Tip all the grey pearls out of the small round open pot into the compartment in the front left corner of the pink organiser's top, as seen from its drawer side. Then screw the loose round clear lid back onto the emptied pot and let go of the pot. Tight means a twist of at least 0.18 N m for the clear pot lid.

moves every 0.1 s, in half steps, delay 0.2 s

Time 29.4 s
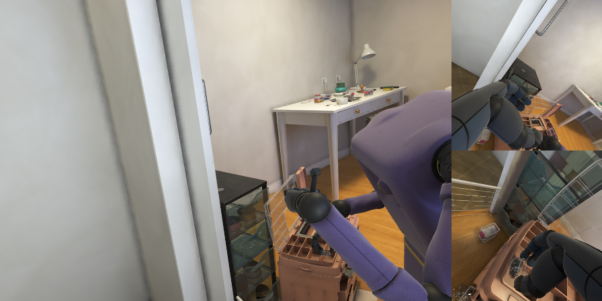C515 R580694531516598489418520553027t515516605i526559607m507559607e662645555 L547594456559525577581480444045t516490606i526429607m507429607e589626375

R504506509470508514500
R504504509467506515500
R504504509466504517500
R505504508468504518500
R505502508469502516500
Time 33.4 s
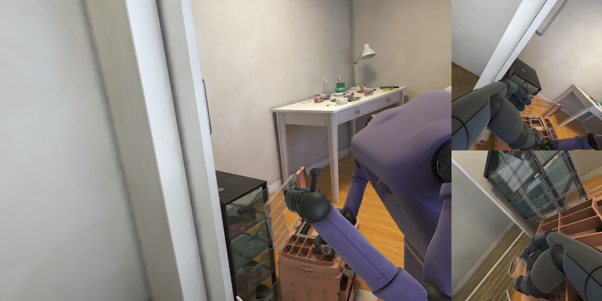C515 R582695536476523406407523530027t515516605i526559607m507559607e649623596 L547594456559525577581480444045t516490606i526429607m507429607e589626375

R496482495525474494500
R497482493525474494500
R497482493525474494500
R497482493525474494500
R496480495524476496500
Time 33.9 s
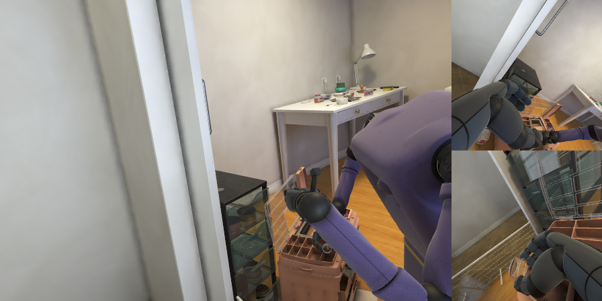C515 R581692535500545411403523512027t515516605i526559607m507559607e642614604 L547594456559525577581480444045t516490606i526429607m507429607e589626375

R496480495522478495500
R488472497521484497500
R471458501524490499500
R462448505526492500500
R451436507529494502500e457446509
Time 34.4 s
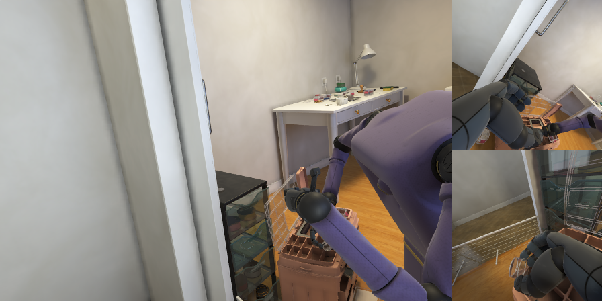C515 R580687534519563425404526497027t515516605i526559607m507559607e629603609 L547594456559525577581480444045t516490606i526429607m507429607e589626375

R444424507533494504500e466452505
R442418506536492503500
R438416509536492503500
R440416510536494503500
R440414510536494506500
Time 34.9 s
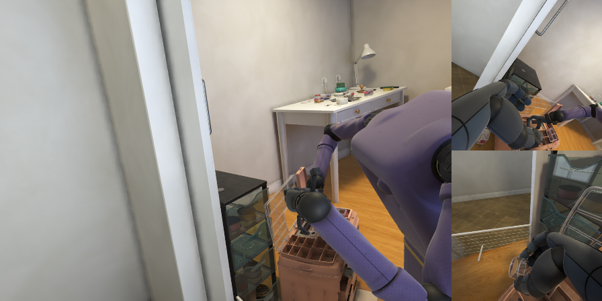C515 R566670537522582448403525499027t515516605i526559607m507559607e618589611 L547594456559525577581480444045t516490606i526429607m507429607e589626375

R442414511536494506500
R442414514536494506500
R446416516535492508500e453458480
R446416516534492509500e454454479
R447418517534492509500e456458475
